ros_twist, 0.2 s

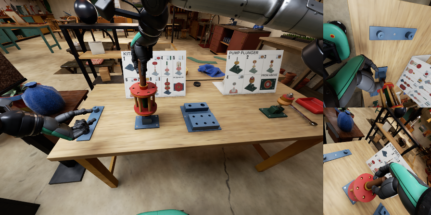R 556 30 1076, -1 0 -100, 91 42 -1, 17, tips 15 32 124, 24 62 125, 7 65 125, -10 41 57, -21 41 52. L 478 239 933, 68 -72 -14, 9 -11 99, 18, tips 15 -24 125, 15 -70 126, 6 -43 74, -10 -40 66, -22 -39 59. Base. Head -5 32. Camera 170 -8 1248, 73 -7 -68, -9 -100 2

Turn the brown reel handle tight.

right_twist: {linear: {x: -0.002, y: 0.007, z: -0.003}, angular: {x: 0.00, y: -0.03, z: -2.11}}
right_gripper: {position: 0.002}
right_thumb: {thumb_x: 0.000, thumb_y: -0.010, thumb_z: 0.005}
right_index: {index_x: 0.001, index_y: 0.005, index_z: 0.000}
right_middle: {middle_x: -0.002, middle_y: 0.006, middle_z: 0.006}
right_ring: {ring_x: 0.000, ring_y: 0.000, ring_z: 0.000}
right_little: {little_x: 0.000, little_y: 0.000, little_z: 0.000}
left_twist: {linear: {x: 0.000, y: 0.000, z: 0.000}, angular: {x: 0.00, y: 0.00, z: 0.00}}
left_gripper: {position: 0.018}
left_thumb: {thumb_x: 0.000, thumb_y: 0.000, thumb_z: 0.000}
left_index: {index_x: 0.000, index_y: 0.000, index_z: 0.000}
left_middle: {middle_x: 0.000, middle_y: 0.000, middle_z: 0.000}
left_ring: {ring_x: 0.000, ring_y: 0.000, ring_z: 0.000}
left_little: {little_x: 0.000, little_y: 0.000, little_z: 0.000}
cmd_vel: {linear: {x: 0.000, y: 0.000}, angular: {z: 0.00}}
head: {pan: 0.00, tilt: 0.00}
